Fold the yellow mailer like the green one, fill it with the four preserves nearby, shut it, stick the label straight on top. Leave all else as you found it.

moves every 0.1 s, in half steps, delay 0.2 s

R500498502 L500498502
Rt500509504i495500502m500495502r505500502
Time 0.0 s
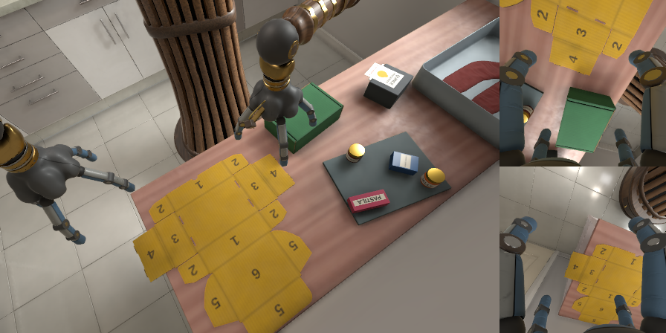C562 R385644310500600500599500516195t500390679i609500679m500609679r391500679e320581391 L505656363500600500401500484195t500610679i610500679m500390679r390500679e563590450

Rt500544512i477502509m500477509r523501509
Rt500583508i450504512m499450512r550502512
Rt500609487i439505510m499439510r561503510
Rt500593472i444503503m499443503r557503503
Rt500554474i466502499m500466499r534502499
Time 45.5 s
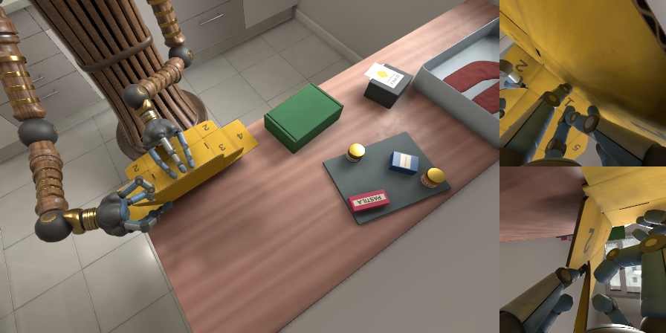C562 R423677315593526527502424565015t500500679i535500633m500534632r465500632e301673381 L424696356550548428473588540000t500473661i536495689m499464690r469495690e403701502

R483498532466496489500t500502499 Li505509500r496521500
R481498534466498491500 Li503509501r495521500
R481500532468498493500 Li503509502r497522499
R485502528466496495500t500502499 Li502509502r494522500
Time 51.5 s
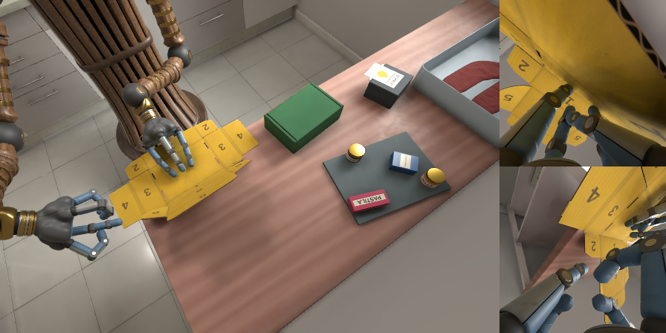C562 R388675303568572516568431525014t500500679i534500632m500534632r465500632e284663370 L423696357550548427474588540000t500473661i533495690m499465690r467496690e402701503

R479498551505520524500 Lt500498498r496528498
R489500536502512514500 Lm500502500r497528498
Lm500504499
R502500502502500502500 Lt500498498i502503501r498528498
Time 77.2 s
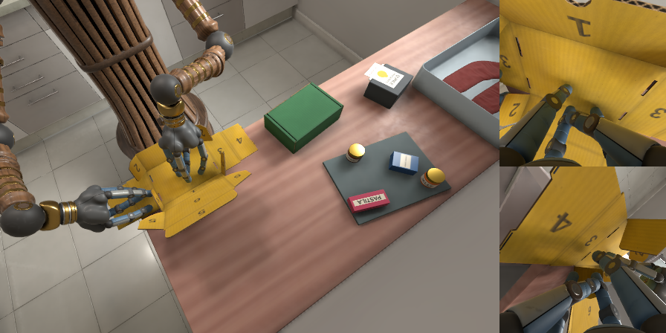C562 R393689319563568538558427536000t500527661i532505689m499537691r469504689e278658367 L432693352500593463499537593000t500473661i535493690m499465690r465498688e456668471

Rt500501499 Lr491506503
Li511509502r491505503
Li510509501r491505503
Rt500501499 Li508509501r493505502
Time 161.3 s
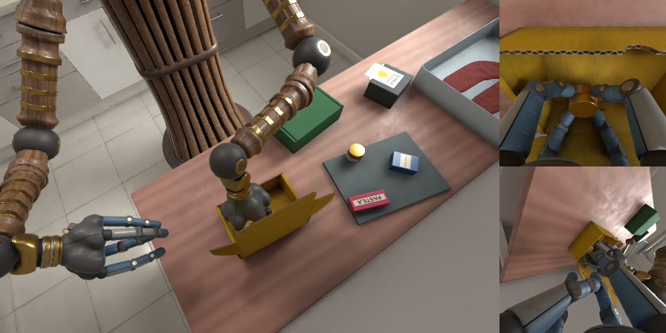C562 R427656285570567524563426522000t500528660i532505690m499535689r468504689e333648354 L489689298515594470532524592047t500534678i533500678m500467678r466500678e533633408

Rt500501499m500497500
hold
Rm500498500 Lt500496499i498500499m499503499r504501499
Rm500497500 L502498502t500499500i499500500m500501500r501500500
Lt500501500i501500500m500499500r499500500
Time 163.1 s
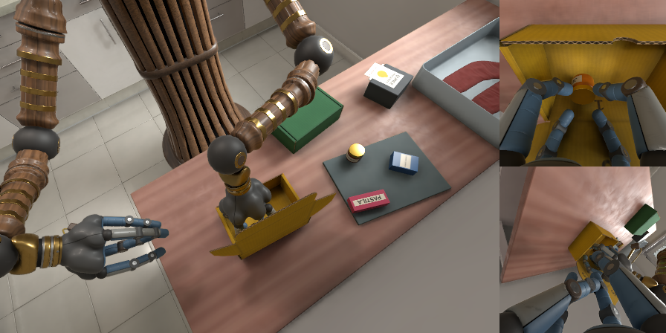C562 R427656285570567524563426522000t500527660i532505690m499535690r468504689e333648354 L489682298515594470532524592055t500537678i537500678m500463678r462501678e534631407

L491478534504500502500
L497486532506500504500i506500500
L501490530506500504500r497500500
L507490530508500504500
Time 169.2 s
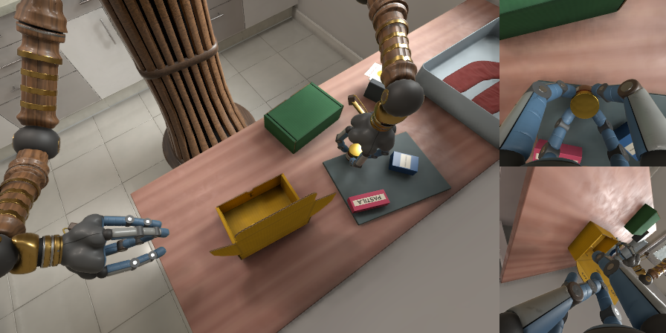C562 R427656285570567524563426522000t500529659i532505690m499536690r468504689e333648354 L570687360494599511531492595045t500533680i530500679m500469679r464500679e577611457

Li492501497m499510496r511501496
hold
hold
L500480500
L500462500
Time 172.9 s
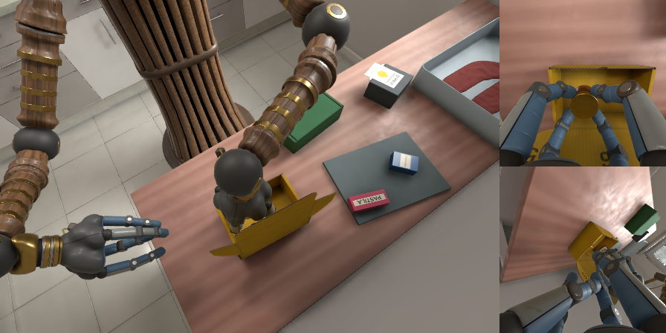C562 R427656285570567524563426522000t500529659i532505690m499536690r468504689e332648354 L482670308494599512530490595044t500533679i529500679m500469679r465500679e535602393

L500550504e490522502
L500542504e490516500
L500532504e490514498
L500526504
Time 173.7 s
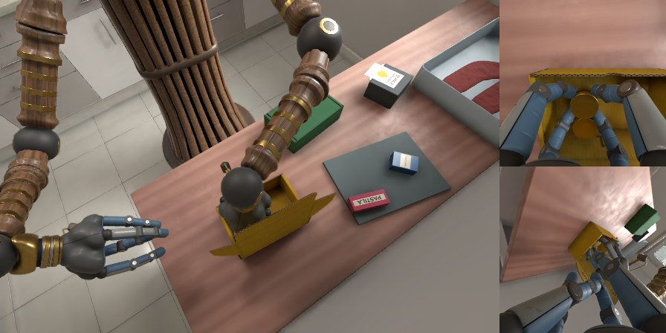C562 R427656285570567524563426522000t500529659i532505690m499536690r468504689e332648354 L482687309494599512530491595044t500533679i529500679m500469679r465500679e533609394

hold
hold
L500498502
hold
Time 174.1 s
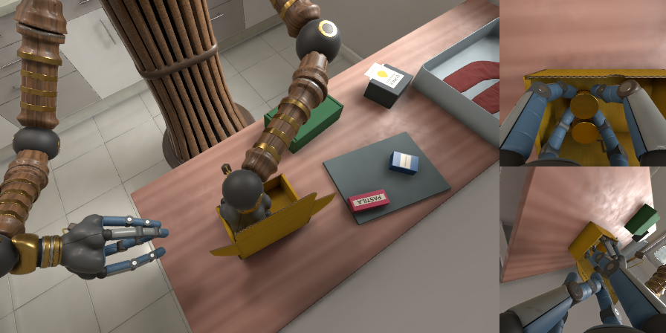C562 R427656285570567524563426522000t500529659i532505690m499536690r468504689e332648354 L482689309494599511530491595044t500533679i529501679m500469679r465499679e532611395

Lt500493498i495502498m499508497r508501497
Lt500498499i498501499m500503499r503500499
Lt500501500i501500500m500499500r499500500
Li501500500m500499500
Lt500501500i502500500m500498500r498500500
Lt500502500i502500500m500497500r498500500
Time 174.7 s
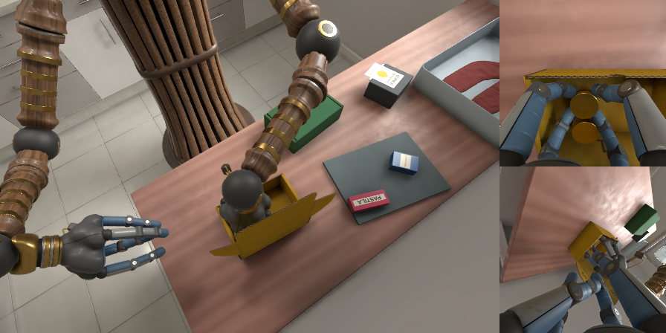C562 R427656285570567524563426522000t500529659i532505690m499536690r468504689e332648354 L482689309494599511530491595048t500535680i531501679m501467680r463499680e532611395

Lt500505500i507500500m499493500r494500500
Lt500505499i507500500m499493499
Li506499500r498500499
Lr501501499
L500496504m500499500
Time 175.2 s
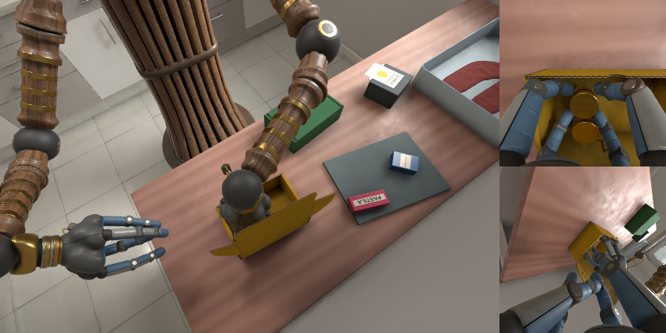C562 R427656285570567524563426522000t500529659i532505690m499536690r468504689e332648354 L482689308494599511530491595059t500540679i538501679m500461679r458499679e532611395

L500478504i501500500
L502456502r501500500
L500440504
L500436508t500503500i503500500m500497500r497500500e508466494
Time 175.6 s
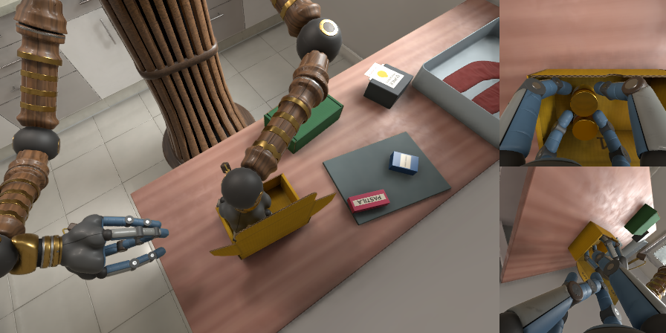C562 R427656285570567524563426522000t500529659i532505690m499536690r468504689e332648354 L482684308494599511530491595061t500540679i539500679m500460679r460500679e533609395

L508450514t500508500i509500500m500492500r492500500
L523470523500502500500t500513500i514500500m500487500r486500500
L543484537498502500500t500514500i515500500m500486500r485500500
L563488544
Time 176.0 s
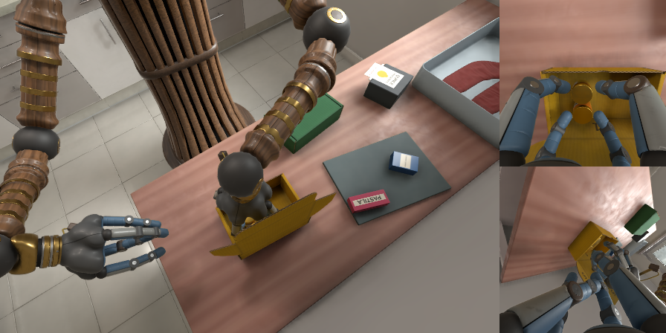C562 R427656285570567524563426522000t500529659i532505690m499536690r468504689e332648354 L483674311494599511531491595070t500545679i544500679m500455679r456500679e536604395

L581490550498500500500m500494500e561502551
L591490554r498500500e563498556
L595492552e557502559
L595496548500500498500e551502559
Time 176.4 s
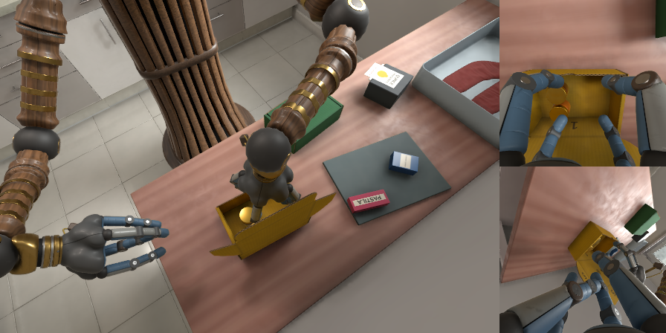C562 R427656285570567524563426522000t500529659i532505690m499536690r468504689e333648354 L501672322495600508531494595094t500557679i557500679m500443679r443500679e553605409

L593498538e543500553
L589498528500500498500e533498541
L585500522e529496539
L584500518498500498500e525494533
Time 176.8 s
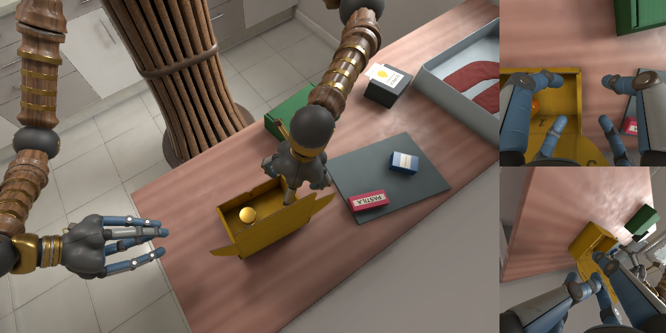C562 R427656285570567524563426522000t500529659i532505690m499536690r468504689e332648354 L522671330496600508531494595095t500557679i557500679m500443679r443500679e563605422

L584498518e523494533
L585498520498502498500e521494530
L582498518e519494530
L582498518498500498500e517494528
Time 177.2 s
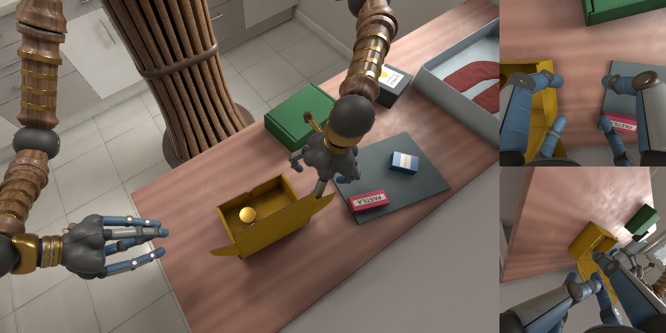C562 R427656285570567524563426522000t500529659i532505690m499536690r468504689e332648354 L541671334496600506532495595095t500557679i557500679m500443679r443500679e569604431

L583498520e517494528
L583500520498500498500e515496528
L583500520e513494526
L583498520498500498500e511496524
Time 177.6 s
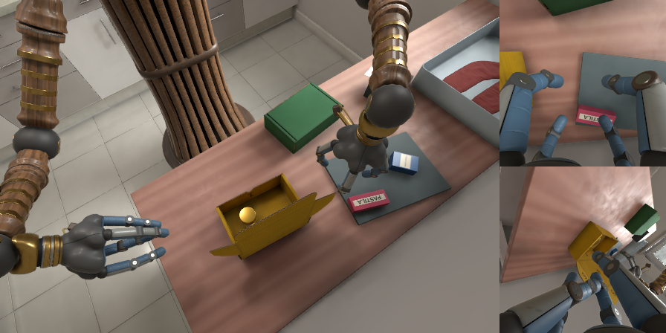C562 R427656285570567524563426522000t500529659i532505690m499536690r468504689e332648354 L559672338497600505532496595095t500557679i557500679m500443679r443500679e574603439

L583498522496500498500e513494524
L583500522e510492520
L581500522498500498500e508492514
L581498522
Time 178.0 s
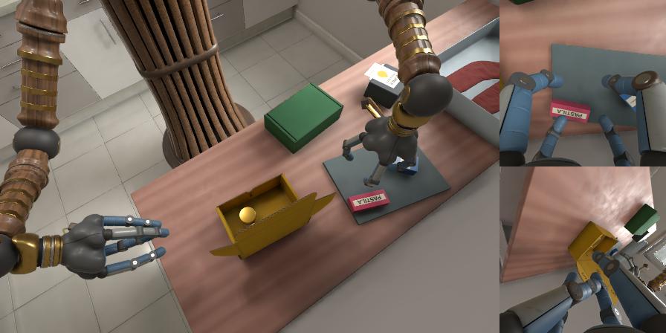C562 R427656285570567524563426522000t500529659i532505690m499536690r468504689e332648354 L578672343497600503532498595095t500557679i557500679m500443679r443500679e577601445

L581498524498500498500
L581498524
L581500524498500496500e504490504
L575500522498500496500e502490504
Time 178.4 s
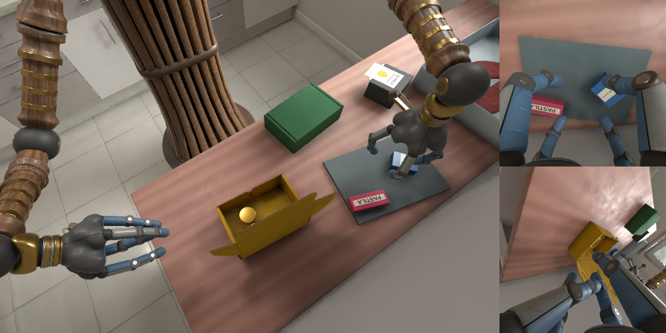C562 R427656285570567524563426522000t500529659i532505690m499536690r468504689e332648354 L596672348498600502533499595095t500557679i557500679m500443679r443500679e579600449

L544498515498500498500e500496498
L512498506
hold
hold
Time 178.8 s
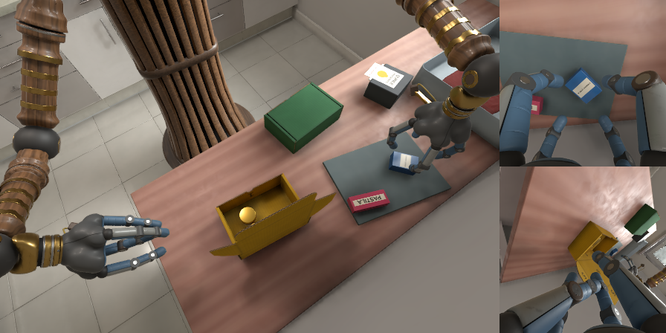C562 R427656285570567524563426522000t500529659i532505690m499536690r468504689e332648354 L607672350498600501533500594095t500557679i557500679m500443679r443500679e579598451

hold
L496530502
L496562502
L496568502
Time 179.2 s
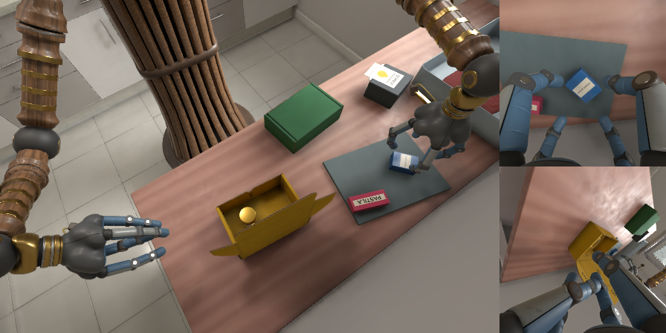C562 R427656285570567524563426522000t500529659i532505690m499536690r468504689e333648354 L607675350499600501533500594095t500557679i557500679m500443679r443500679e579600451

L498554502t500497500i497500500m500503500r503500500
L498542502t500491500i491500500m500508500r508500500e490518488
L496536502t500488500i488500500m500512500r512500500e492512488
L498520502t500488500i488500500m500512500r512500500
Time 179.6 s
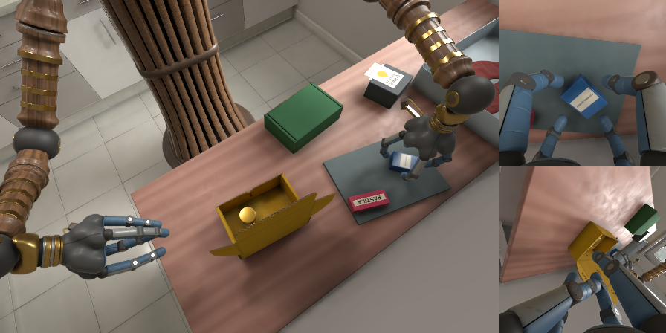C562 R427656285570567524563426522000t500529659i532505690m499536690r468504689e332648354 L607688350499600501533500595089t500554679i554500679m500445679r445500679e577606450

Lt500494500i495500500m500506500r510500500
Lt500495500i495500500m500505500r498500500
Lt500498499i496500499m500502499r503500499
Lt500496498i491500497m500506498r507500497
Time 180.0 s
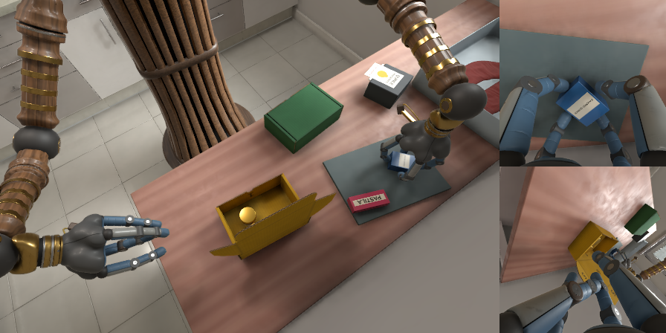C562 R427656285570567524563426522000t500529659i532505690m499536690r468504689e332648354 L607691351499600501533500594066t500542679i546500680m500456679r453500679e577607450

Lt500495498i490500496m500507497r511500497
Lm500506498
Li491500497
hold
hold
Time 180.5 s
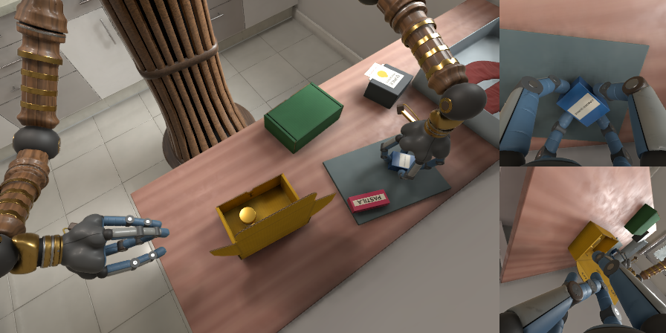C562 R427656285570567524563426522000t500529659i532505690m499536690r468504689e332648354 L607691351499600501533500594054t500537677i544500678m500463676r454500679e577607450

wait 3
L498496500
hold
L498496502
hold
hold
L498476502
L498454500
L500442500
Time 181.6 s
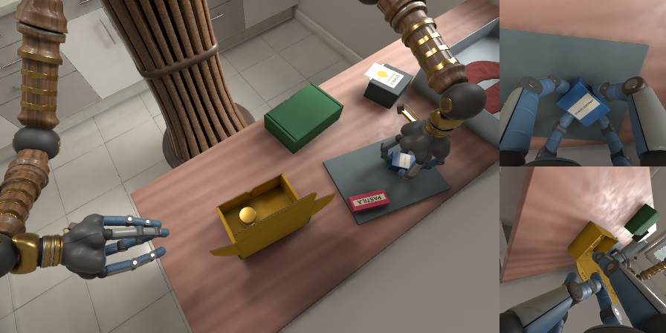C562 R427656285570567524563426522000t500529659i532505690m499536690r468504689e332648354 L607689350499600501533500595054t500537677i544500678m500464676r454500679e577607450

L498440502500498500500
L494444502
L490454498e502478492
L474470495e500484490
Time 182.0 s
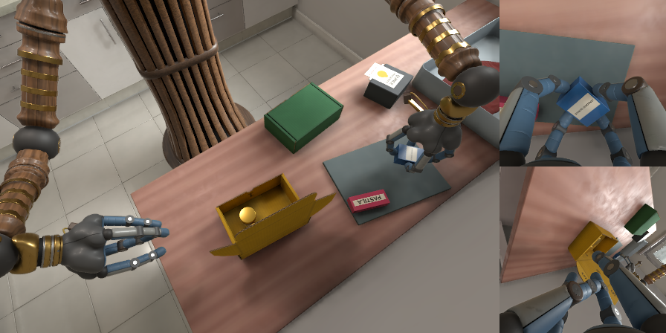C562 R427656285570567524563426522000t500529659i532505690m499536690r468504689e332648354 L606677350499600500532500595054t500537677i544500678m500464676r454500679e579602451

L456480491e498494488
L440486487e496500486
L426486484e494502482
L413486480e491504478
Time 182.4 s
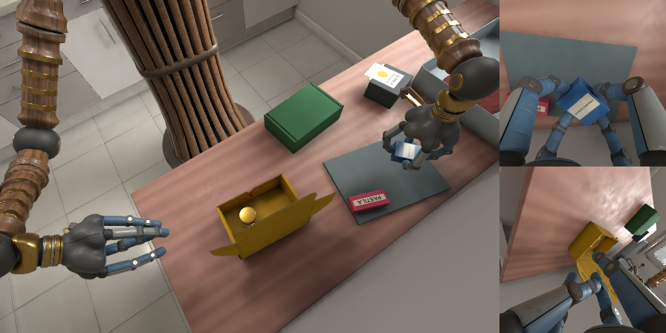C562 R427656285570567524563426522000t500529659i532505690m499536690r468504689e332648354 L600672348499600501532500595054t500537677i544500678m500464676r454500679e579599451

L405488478e489506474
L397490476e487506470
L393492475e483510462
L393494477e481510460
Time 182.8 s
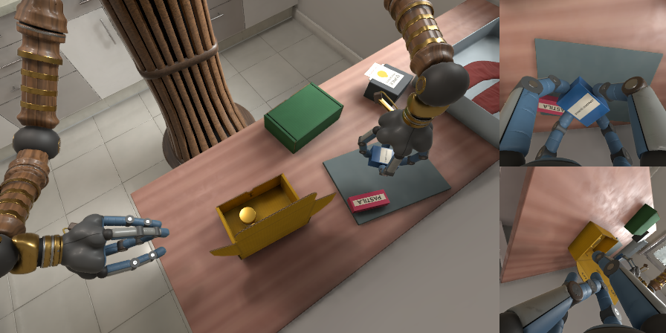C562 R427656285570567524563426522000t500529659i532505690m499536690r468504689e332648354 L577670343500600501532500595054t500537677i544500678m500464676r454500679e578600447

L393494477e479510458
L399494478e477510457
L404496482500498502500e477508457
L412498484e477508459
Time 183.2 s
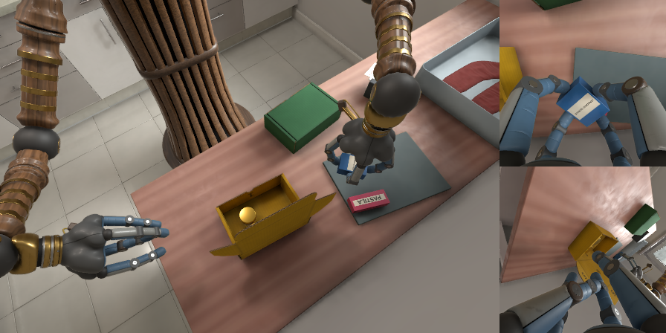C562 R427656285570567524563426522000t500529659i532505690m499536690r468504689e332648354 L554669337500600501532499595054t500537677i544500678m500464676r454500679e574602439

L416498486e477508461
L416496486e475506459
L418496488e473506459
L420498488e473504459
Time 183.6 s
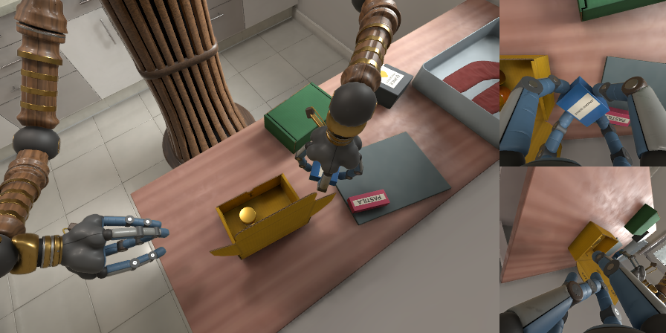C562 R427656285570567524563426522000t500529659i532505690m499536690r468504689e332648354 L536669333499600501531499595054t500537677i544500678m500464676r454500679e571603433

L420498484
L417498472
L417498458
L423500446e442496429
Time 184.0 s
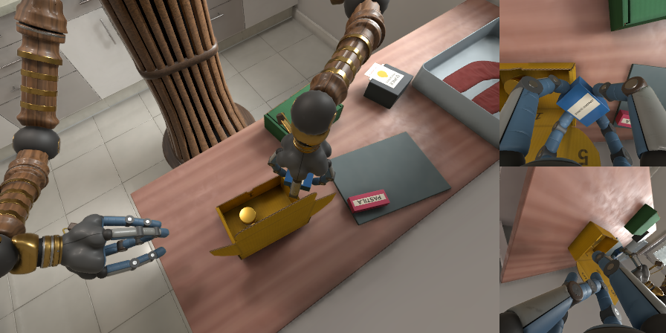C562 R427656285570567524563426522000t500529659i532505690m499536690r468504689e332648354 L518668329499600501531499595054t500537677i544500678m500464676r454500679e565604424

L431502442e440492431
L453506455e455494451
L477512473e471502473
L498528486
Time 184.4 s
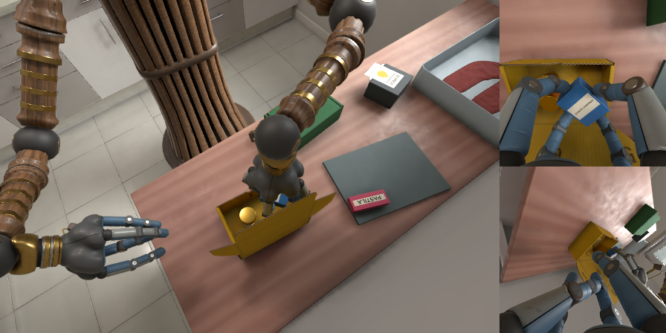C562 R427656285570567524563426521000t500529659i532505690m499536690r468504689e332648354 L501670316499600502531499595054t500537677i544500678m500464676r454500679e551603407

L504548494
L506558498
L504558500498500500500
L502546502
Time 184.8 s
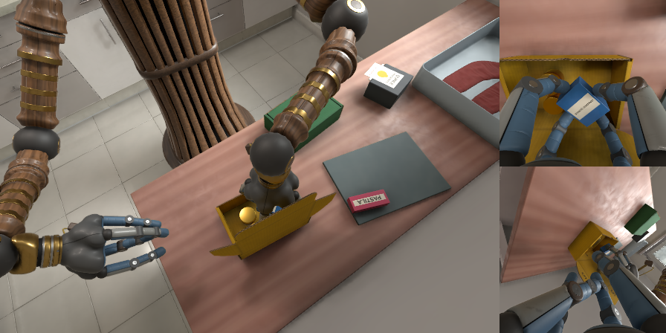C562 R427656285570567524563426522000t500529659i532505690m499536690r468504689e332648354 L500678313499600502531499595054t500537677i544500678m500464676r454500679e549606406

L500534504e492512498
L500526504
L500522504
L502518504
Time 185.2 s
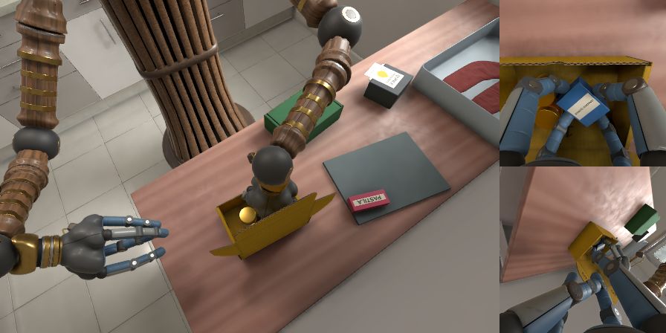C562 R427656285570567524563426522000t500529659i532505690m499536690r468504689e332648354 L501689313499600501531499595054t500537677i544500678m500464676r454500679e547612406

L500516502
L500506502
Lm501500500
hold
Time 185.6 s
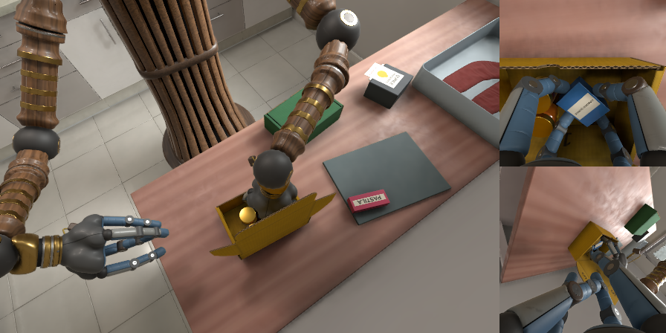C562 R427656285570567524563426522000t500529659i532505690m499536690r468504689e332648354 L501692313499600501531500595054t500537677i544500678m500464676r454500679e546614407

hold
L500498502
hold
hold
L502500502
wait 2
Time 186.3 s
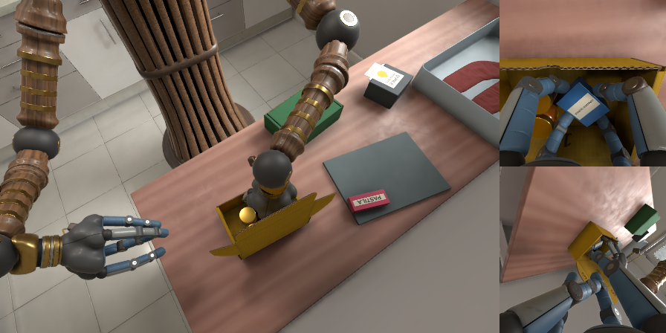C562 R427656285570567524563426522000t500529659i532505690m499536690r468504689e332648354 L501692313499600501531500595054t500537677i544500678m500464676r454500679e546614407

hold
Li496500499r505500499
Li499500500r501500500
Lt500501500i501500500m500499500r499500500
Lt500502500i502500500m500498500r498500500
Lt500503500i502500500m500497500r498500500
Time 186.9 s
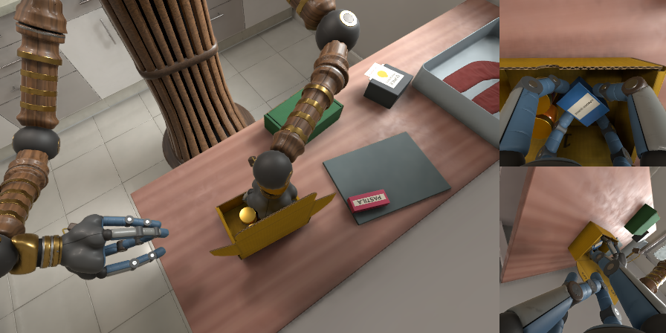C562 R427656285570567524563426522000t500529659i532505690m499536690r468504689e332648354 L501692313499600501531500595054t500537677i544500679m500464676r453500679e546614407

Lt500504500i503500499m500496500r497500499
Lt500510501i507500500m500488502r494500500
Lt500510501i505500500m500487502r496500500
Lt500508501m500487502r499500500
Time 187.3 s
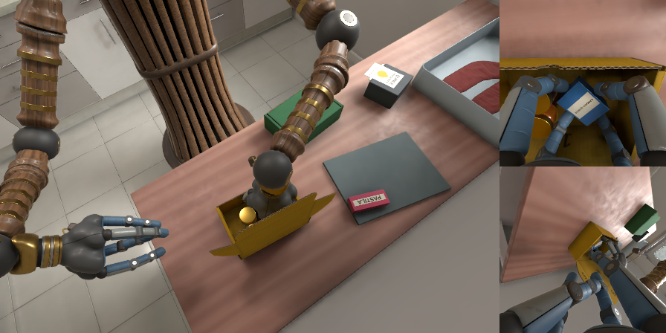C562 R427656285570567524563426522000t500529659i532505690m499536690r468504689e332648354 L501692313499600501531500595061t500541677i547500678m500461676r450500679e546614407

Lt500504501m500491502
L500486502t500502501m500494502
L500464502m500496501
L500446504t500501500m500501500
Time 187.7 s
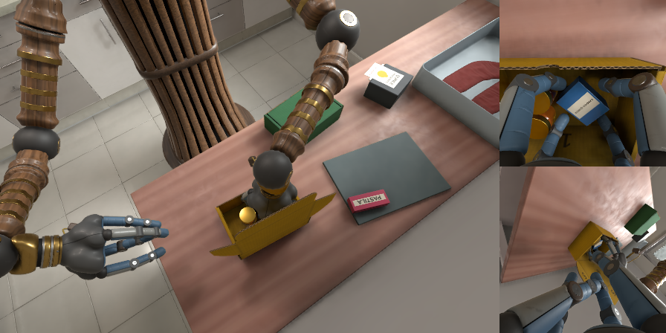C562 R427656285570567524563426522000t500529659i532505690m499536690r468504689e332648354 L501692313499600501531500595084t500551679i551500679m500447679r448500679e546613407

L500438506m500503499e508470494
L500438516t500503500i504500500m500500499r497500500e512470498
L505446528500502500500t500503500m500499500e518478508
L523460543500504500500i503500500e533488527
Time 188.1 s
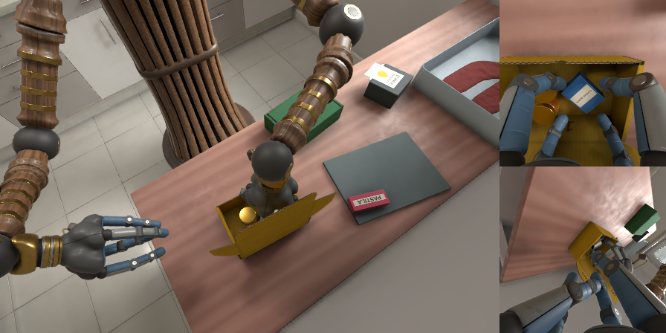C562 R427656285570567524563426522000t500529659i532505690m499536690r468504689e332648354 L501680313499600500531500595086t500552679i551500679m500447679r448500679e549607407

L555470555500506500500e547494547
L579480560502508502500e553496559
L591490558502508502500e552498563
L593496552502508500500e546500563
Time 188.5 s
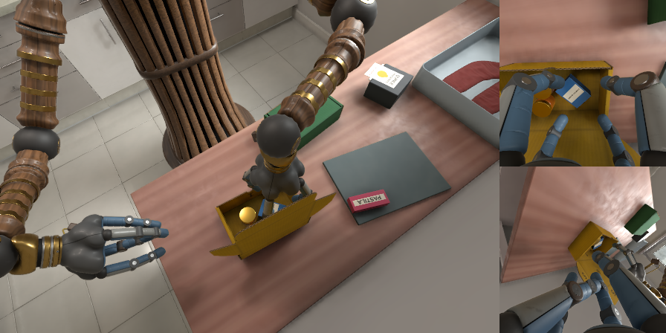C562 R427656285570567524563426522000t500529659i532505690m499536690r468504689e333648354 L509672323500600500534500594090t500555679i555500679m500445679r445500679e560605418

L589498546502508500500e537500557
L585500542502508500500e533496553
L587500536500506500500e529494549
L589498526500506500500e523494541
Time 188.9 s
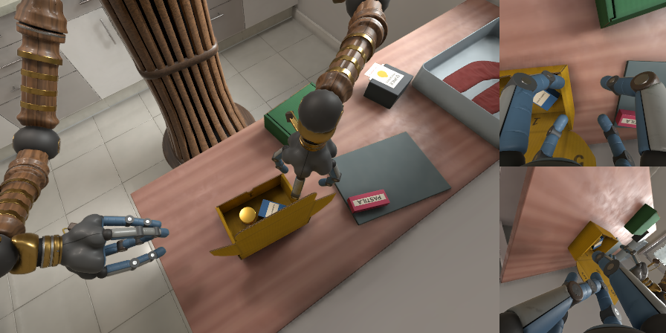C562 R427656285570567524563426522000t500529659i532505690m499536690r468504689e332648354 L529671334499600500540500591090t500555679i555500679m500445679r445500679e570605433

L588498516500508498500e517492528
L590500498500508498500e508488508
L589500476500508500500e498486486
L585498460500506500500e489482466
